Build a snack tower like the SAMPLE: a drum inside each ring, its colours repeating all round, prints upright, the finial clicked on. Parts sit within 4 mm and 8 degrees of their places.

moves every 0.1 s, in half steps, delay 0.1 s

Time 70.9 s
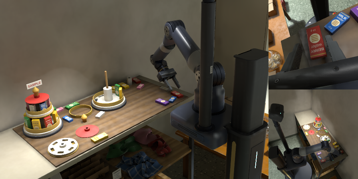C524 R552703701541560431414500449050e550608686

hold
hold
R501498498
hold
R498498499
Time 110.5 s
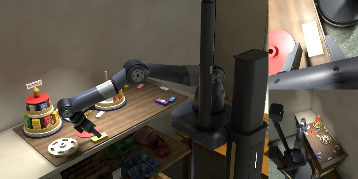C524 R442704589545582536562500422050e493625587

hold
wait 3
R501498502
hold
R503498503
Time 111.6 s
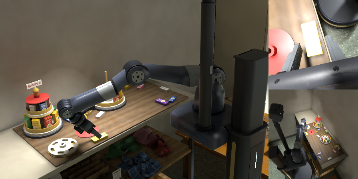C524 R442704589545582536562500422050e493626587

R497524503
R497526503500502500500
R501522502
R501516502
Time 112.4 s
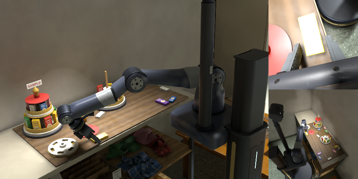C524 R441711590546582535560500420050e492634587

R502498501499500502481
hold
hold
hold
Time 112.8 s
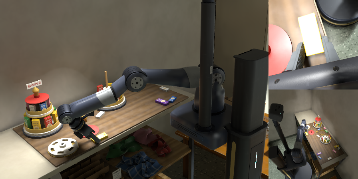C524 R441711590546582534560500420036e492633587

R504498501
R503488503498500499500
R503472505492498498495
R502456515478492497500
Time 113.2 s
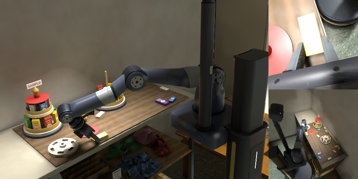C524 R441710590546582533561498421035e492632588

R502448528459486498500
R502448542442478499500
R500456554431472500500
R500464563425470504500
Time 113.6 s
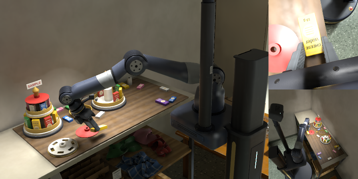C524 R441699597544589510570472435035e493618597

R501470565426470511500
R501472565429470520500
R500474567430470524500
R500478567432472529500
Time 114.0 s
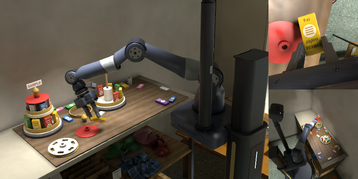C524 R440694610539588474584454469035e496609617

R500484567433474534500
R502492568435476541500
R501502565438480544500
R501516552450486539500
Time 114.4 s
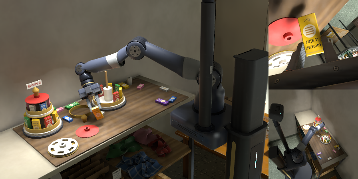C524 R440691627524571434597477511035e499614636

R501530538463490531500
R503532518478494518500
R505528506491498508500
R502518501
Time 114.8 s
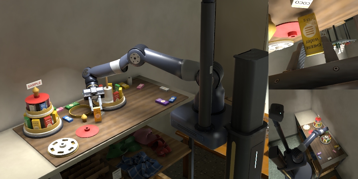C524 R440696634517558420598499520035e500627647

R502508501
hold
hold
R502502499502500501511
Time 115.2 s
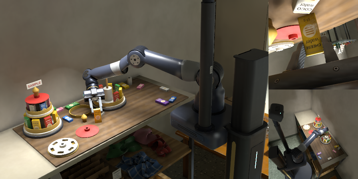C524 R440699634516557419598500520035e499629647

hold
hold
R504496499500500500500
R502496499510500503500
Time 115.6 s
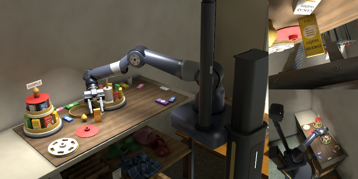C524 R440699634516557420598500520046e499629647

R502496501525500506500
R502492499547500510500
R502492499567500514500
R504490499579500516500
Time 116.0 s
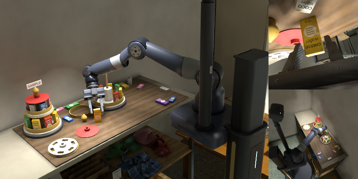C524 R440699634514572432598500520046e501616643

R504490501583500517500
R501488502574500517500
R501490502559500512500
R502494501536500507500
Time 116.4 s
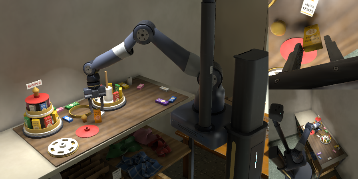C524 R440697634502599488598500521046e507592626

R502496501516500503500
R502498501504500501500
hold
hold
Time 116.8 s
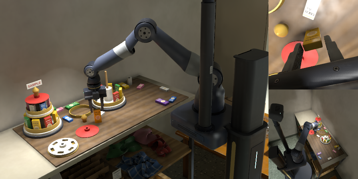C524 R440696634500600500598500521046e509589621

R502498501500500500485
hold
hold
hold
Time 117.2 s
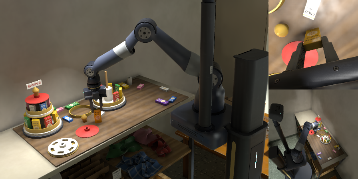C524 R440696634500600500598500521036e509589621

R502494501
R504482501500502500495
R504466507500512500500
R502452521501526502500
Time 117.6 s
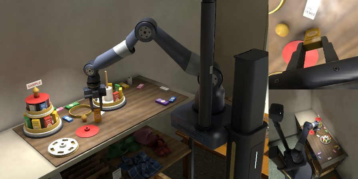C524 R440694634500600500598500519035e509588621

R498450539501544504500
R498456556499560504500
R496464568498568506500
R496470574500570506500
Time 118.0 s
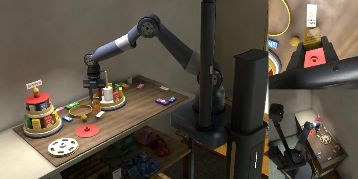C524 R439684644497600500598503482035e513584624

R496476574500568506500
R495482578500570506500
R495486578498570508500
R496488576498570508500
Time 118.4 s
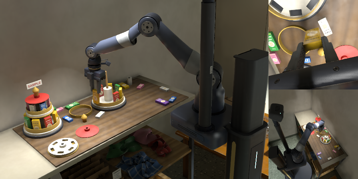C524 R438679661493600503575507434035e514585631

R497492579498570508500
R497496579497570510500
R496504574497568510500
R495514570497568510500
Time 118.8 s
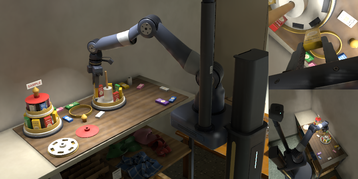C524 R436678678489599505530509405035e514589639

R498520556498556508500
R500516535498536506500
R501510517499522504500
R503504505
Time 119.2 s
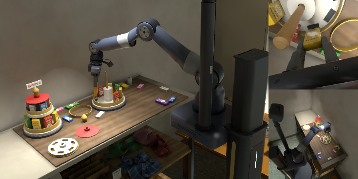C524 R435683689486599508494507400035e513594645

hold
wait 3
R502496499
R503496497
hold
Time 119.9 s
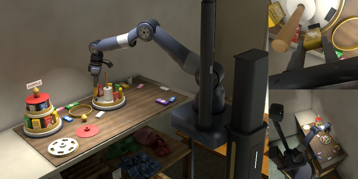C524 R435683689486599508492507401035e513595645

hold
hold
R502512501501500498500
R502526501
R498530499
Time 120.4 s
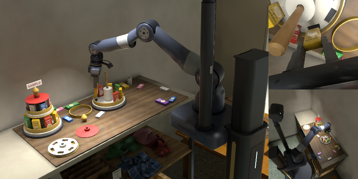C524 R435685689487599508492507401035e512596645

R498524499
R500518500
R502510499
R507504496
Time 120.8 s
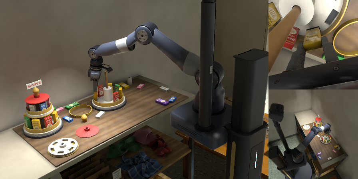C524 R434690689487599508492507401035e511599646

R511502493
R506500495499500498500
R501504498495500490500
R495506503492500485500
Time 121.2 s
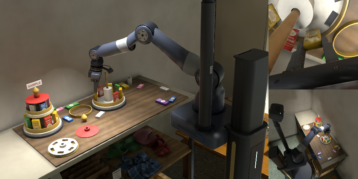C524 R435691689488599509492508401035e511598646

R493508504490500484500
R492508506490500486500
R494506505492500491500
R499502502497500495500
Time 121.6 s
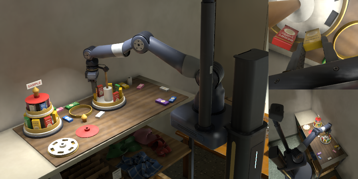C524 R433693690498600502493502400035e506611649

hold
hold
R502498501500500500510
R502498501500500500508
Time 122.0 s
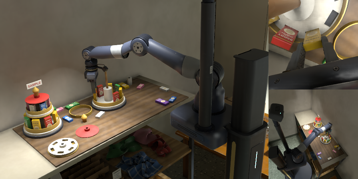C524 R433693690501600501493501400035e505614649

hold
hold
hold
R504488499
R502476499502498501500
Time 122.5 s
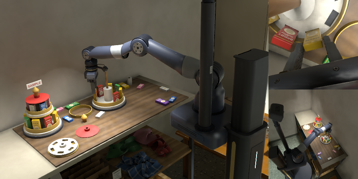C524 R432693690501600501493501400043e504615649

R501458498508488500500
R497448497519474500500
R487450496530458497500
R473460492538446493500
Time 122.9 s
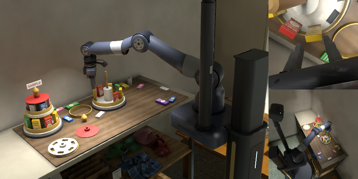C524 R431684690500599511507511401043e505609646

R463480491540440491500
R457498491541438490500
R455512490540438487500
R455520490538436486500
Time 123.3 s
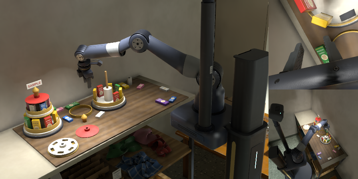C524 R424681688497593536546534418043e503606637

R459526492536436484500
R461528490536436484500
R463530491535436481500
R467526492533436481500
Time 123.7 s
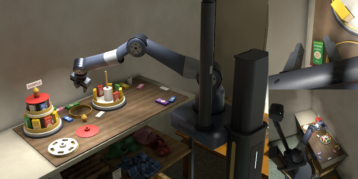C524 R413688686482580558585542468043e499609631

R469530493533436481500
R467530492534436479500
R469532493532436478500
R473530494532438478500
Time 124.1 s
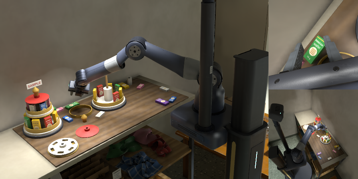C524 R405695684464569563593528522043e497612629

R476532495531440480500
R478532495527442481500
R484522497519456485500
R492512498513472491500
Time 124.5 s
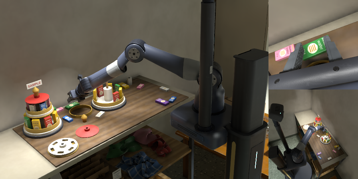C524 R399702683447563558576505564043e497615630

R498506499507486496500
hold
hold
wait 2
R502496499500500500540
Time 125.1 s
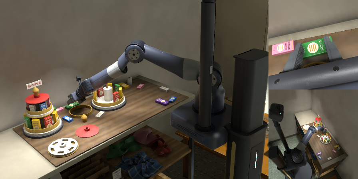C524 R398704683444562555570500571043e497616631

R502496499500500500540
R502498499499500502540
R504498501499500502539
hold
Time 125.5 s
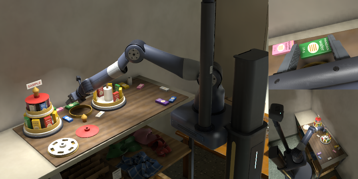C524 R398703683444562555570500571064e497616631

hold
R502498499
hold
hold
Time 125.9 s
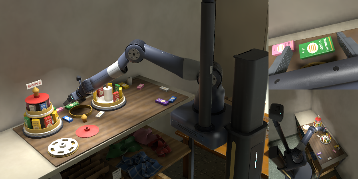C524 R398703683444562555570500571094e497616632

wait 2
R502500501
hold
R502500501
R502500499
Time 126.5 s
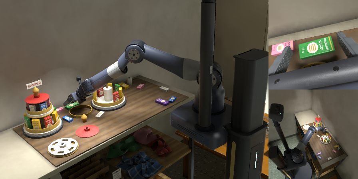C524 R398704683444562555570500571094e497616632

R504504499
R502510499
R502518501
R502524501
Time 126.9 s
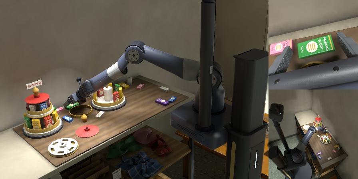C524 R398706683444562555570500571094e496618632

R504522501
R502514499
R502506499
hold
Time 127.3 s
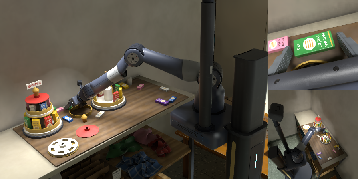C524 R398711683444562555570500571094e495621632

hold
R504496499500500500482
hold
R502498501
hold
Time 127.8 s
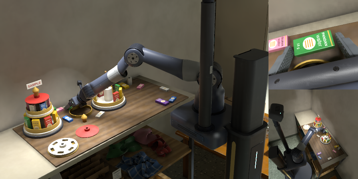C524 R398710683444562555570500571088e495621632

hold
hold
R502496499500502500495
R502486499
R502472499498506501500
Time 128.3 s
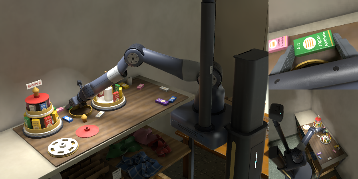C524 R398710683444562555570500571079e495621632

R509450497488520505500
R515434492477536508500
R526430485469550512500
R538438478465562512500
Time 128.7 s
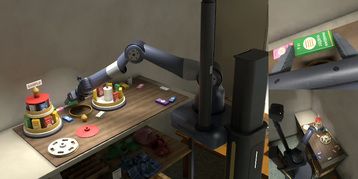C524 R400701683450565558580508559079e497615630

R547446475463568512500
R555456471465570512500
R562464469467570511500
R566470468468570509500
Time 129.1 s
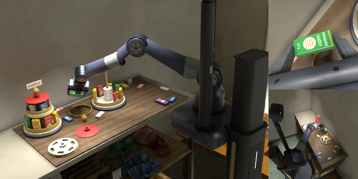C524 R409689677472577558596527509079e499606626

R569474467468574509500
R571478467470574508500
R572484470472574504500
R574486470474574503500
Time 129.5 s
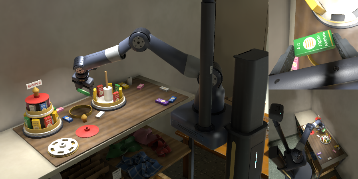C524 R423684670495588547583530453079e502599625

R576490471474576503500
R574494470475574501500
R575496473476574497500
R577500473476576495500
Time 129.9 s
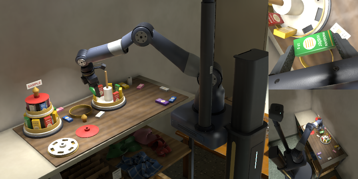C524 R438682663514595526543518412079e506594627

R579502474475576492500
R578506476476574490500
R578510478476574489500
R579512480475574486500
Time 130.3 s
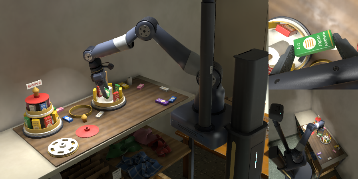C524 R453682658525597501495502400079e512589633

R579516482476572482500
R580522485475572480500
R579530489473570479500
R576536492472568477500
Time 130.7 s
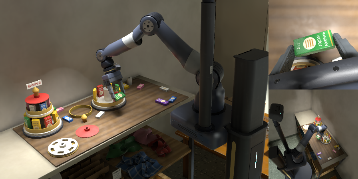C524 R471686653527590464437488424079e518586641

R571548494468568474500
R561556500468564474500
R546562501470556474500
R530566503474546477500
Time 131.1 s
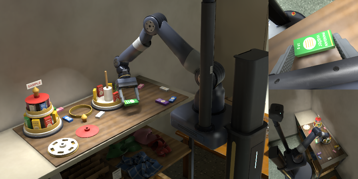C524 R486697652516573434406491468079e522591654

R516554503483530486500
R508540500492514493500
R502522499498504499500
R501510498
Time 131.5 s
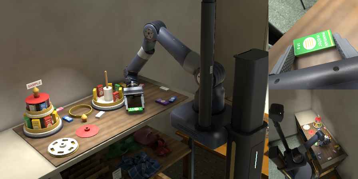C524 R490709652506562421400500492079e522603664

R502502501
hold
hold
R502500499502500501513
hold
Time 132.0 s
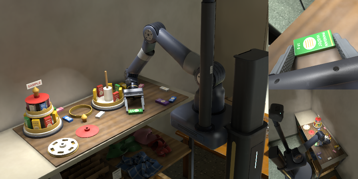C524 R490710652505561421400500493079e521604665

hold
hold
R502492501
R502484501
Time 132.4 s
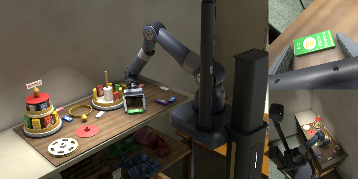C524 R490710652505562422400500493092e521604665

R507474498502492501500
R514466494506478502500
R523466486510460501500
R529474480512442502500
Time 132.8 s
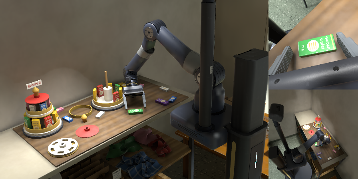C524 R491705652511564424401499485092e522600662

R530480476512430502500
R527482475509428499500
R514482483506428495500
R497486495500430492500
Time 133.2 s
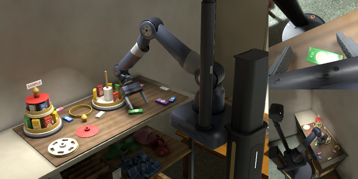C524 R497700647544569443420502440092e516594650

R483494507497428489500
R472502516494428486500
R469510520491430481500
R469516518490434478500
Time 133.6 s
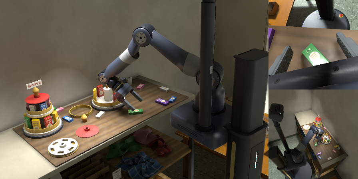C524 R494699648570565470457505410092e506601640

R473516513491446481500
R481514507494462486500
R493508504497480491500
R499502502499492496500
